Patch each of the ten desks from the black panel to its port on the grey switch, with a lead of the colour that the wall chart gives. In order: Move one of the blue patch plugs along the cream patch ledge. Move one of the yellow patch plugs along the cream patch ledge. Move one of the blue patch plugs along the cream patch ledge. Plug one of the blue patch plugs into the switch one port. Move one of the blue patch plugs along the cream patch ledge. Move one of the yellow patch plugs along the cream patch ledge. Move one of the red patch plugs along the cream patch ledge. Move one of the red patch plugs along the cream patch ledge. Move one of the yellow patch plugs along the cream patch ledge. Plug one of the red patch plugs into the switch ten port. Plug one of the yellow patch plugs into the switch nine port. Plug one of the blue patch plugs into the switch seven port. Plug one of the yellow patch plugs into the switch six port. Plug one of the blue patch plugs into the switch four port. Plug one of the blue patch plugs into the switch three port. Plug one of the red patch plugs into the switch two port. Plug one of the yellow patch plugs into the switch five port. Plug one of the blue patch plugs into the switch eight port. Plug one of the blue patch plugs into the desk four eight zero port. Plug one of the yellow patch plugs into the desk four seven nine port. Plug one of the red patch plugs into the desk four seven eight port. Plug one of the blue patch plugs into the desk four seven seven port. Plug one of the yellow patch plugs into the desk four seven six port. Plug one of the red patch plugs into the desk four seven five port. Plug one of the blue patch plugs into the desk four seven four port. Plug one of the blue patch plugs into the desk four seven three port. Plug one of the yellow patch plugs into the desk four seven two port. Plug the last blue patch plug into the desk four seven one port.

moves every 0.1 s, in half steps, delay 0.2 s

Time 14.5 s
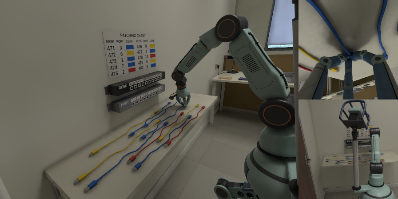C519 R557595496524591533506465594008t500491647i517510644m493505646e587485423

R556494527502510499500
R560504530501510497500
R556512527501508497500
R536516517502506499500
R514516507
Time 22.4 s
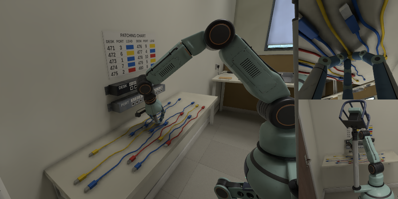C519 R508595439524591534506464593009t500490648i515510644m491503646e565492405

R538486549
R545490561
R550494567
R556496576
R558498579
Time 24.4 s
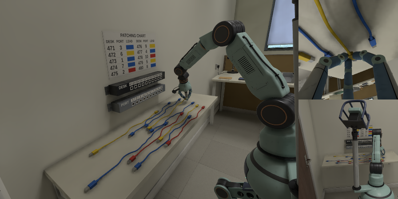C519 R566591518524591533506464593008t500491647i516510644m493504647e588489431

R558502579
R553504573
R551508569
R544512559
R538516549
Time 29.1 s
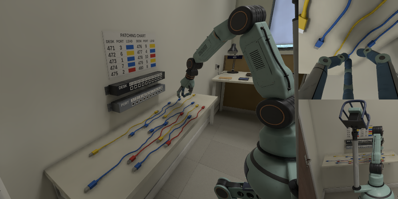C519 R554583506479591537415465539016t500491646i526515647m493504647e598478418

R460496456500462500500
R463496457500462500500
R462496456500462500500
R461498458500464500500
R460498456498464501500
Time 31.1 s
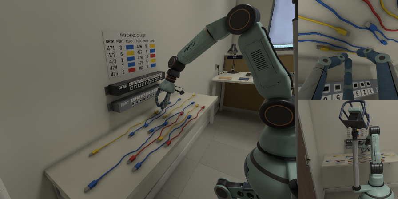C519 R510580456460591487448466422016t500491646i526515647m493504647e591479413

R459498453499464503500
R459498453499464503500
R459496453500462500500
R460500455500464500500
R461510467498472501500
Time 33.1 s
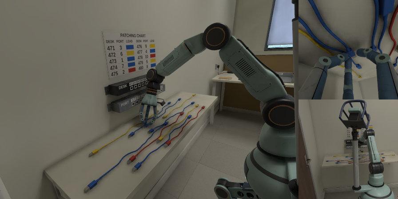C519 R490594435474591467501466406016t500491646i526515647m493504647e571493419

R504506498
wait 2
Rt500498501i492495502
Rt500500501i484491494
Ri483490493
Rt500501501i486492493
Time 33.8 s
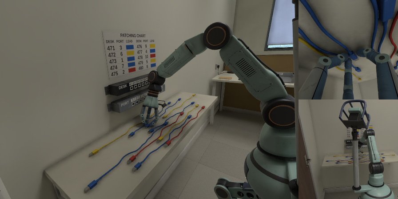C519 R491596435473591468501467406014t500492646i525515647m493504647e572492419

Rt500502500m502500500
Rt500502499m503501499
Rt500503498m504501499
Rt500503497m505502498
Rt500503496m506502497
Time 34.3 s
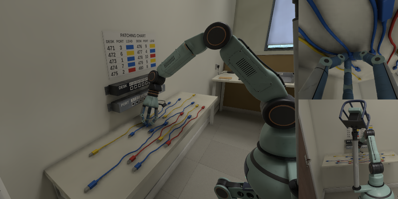C519 R491596435473591468501467406009t500491648i516512645m492504647e572492419

Rt500504496m507502497
hold
hold
R500496500
R498492496
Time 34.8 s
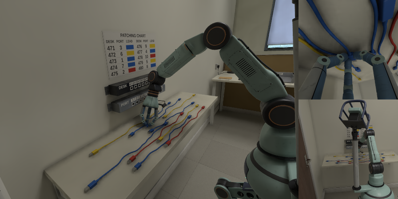C519 R491596434473591468501467406009t500491646i516511645m493504646e572492419

R493488485
R488486473
R478486457
R470488443
R462490436497502499500
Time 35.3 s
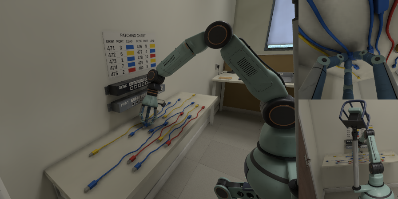C519 R489594431473591468501467406009t500491645i517511645m493504646e572491417

R457492429
R450496428499502498500
R444498424499502498500
R439498418
R439500418498502501500
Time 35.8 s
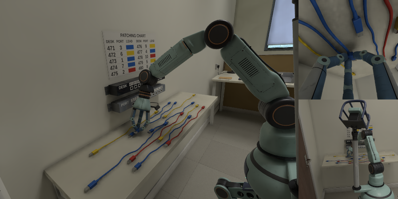C519 R479592414474591468499466406009t500491645i517511645m493504646e568492411

R439500418497502499500
R439500418497502499500
R440500420498502501500
R441498419498502501500
R441500419497502499500
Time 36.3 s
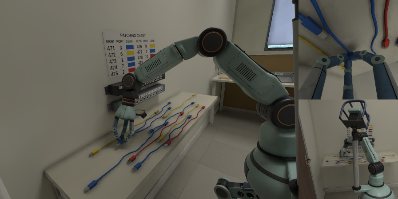C519 R462591391475591467497465406009t500491645i517511645m493504646e557499403

R440502422
R444506424498502501500
R449508431498502501500
R455512439498502501500
R461514447498502501500
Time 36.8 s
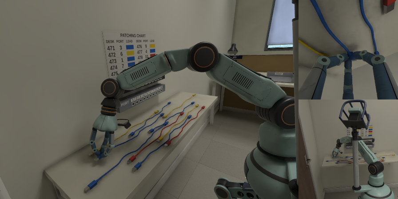C519 R446592369475591466495464407009t500491645i517511645m493504646e546512393

R477516469
R492514488
R500508500
hold
hold
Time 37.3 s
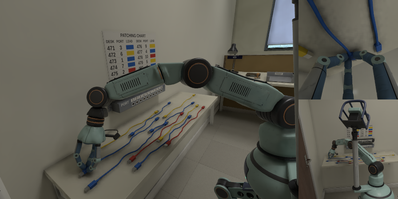C519 R438596358475591466494463407009t500491645i517511645m493504646e539522387

hold
Rt500502502i509505499m500501501
Rt500503503i508504498
Rt500505502i508504498m501501502
Rt500502500i508505499m501499500
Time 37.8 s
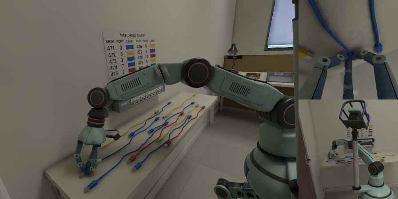C519 R438596358475591466494463407011t500491647i520513645m493505647e539522387

Rt500500499i504502502
Rt500498499i501500503
Rt500499499
Ri498498501m500499499
Rt500500499
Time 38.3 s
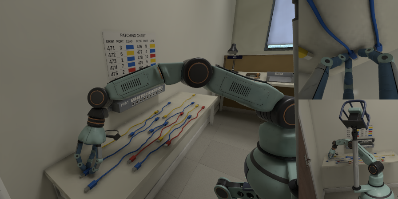C519 R438596358475591466494463407016t500492648i528517646m493505648e539522387

hold
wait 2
R499486498
R500470500
R504458505500504500500
R507454510500510500500
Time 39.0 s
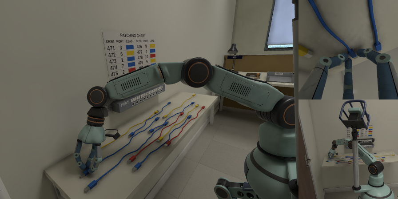C519 R438593358475590466494463407015t500492647i526515646m493505647e540521387

R516466521500520500500
R525482530500528500500
R530490537500534500500
R531494539502536499500
R532496536502536499500
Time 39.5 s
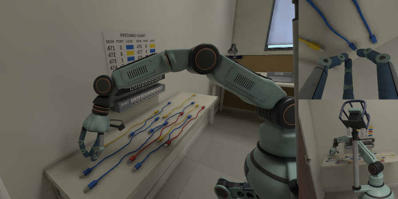C519 R443585365468590472475463410015t500492647i526515646m493505647e548508390

R532496536500538500500
R531496539500538500500
R532496541501536497500
R533496538501536497500
R532496536500538500500
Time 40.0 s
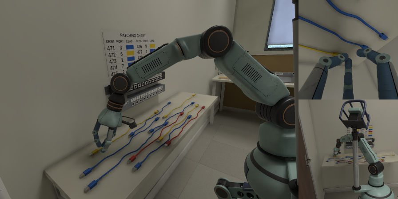C519 R451584375460590484446463424015t500492647i526515646m493504647e557497393

R530496537500536500500
R530496537502536499500
R532496536502538499500
R531496534502538499500
R530496537500538500500
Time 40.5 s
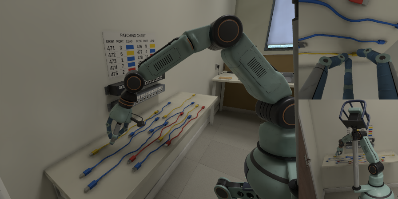C519 R460583386457590499423463448015t500492647i526515646m493504647e565490394

R529496535500538500500
R529496535502538499500
R531498534501536497500
R529496535500536500500
R529496535500538500500
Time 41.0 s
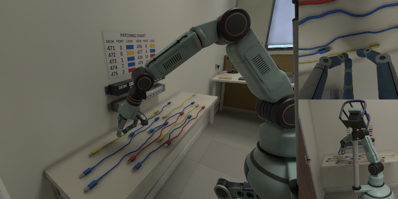C519 R467582395459590513411463474015t500492647i526515646m493504647e570487395

R530496532500538500500
R528496533502536499500
R529496535502536499500
R526496534500536500500
R526496534500538500500
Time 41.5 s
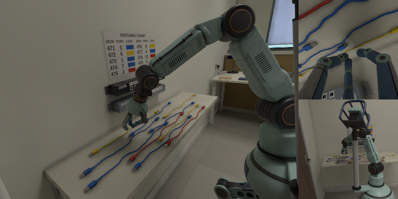C519 R476581405466590526407463506015t500492647i526515646m493504647e574484396

R526496534499538498500
R528496533499538498500
R526496532502536499500
R526496532502536499500
R526496534500538500500
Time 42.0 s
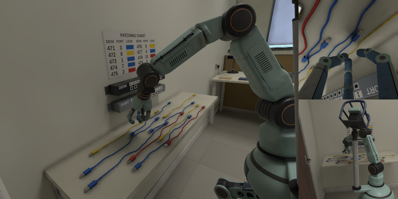C519 R483580415477591535415464539015t500492647i526515646m493504647e575484397

R526496534500536500500
R526496534502536499500
R526498532502538499500
R524498533500536500500
R525496535500536500500
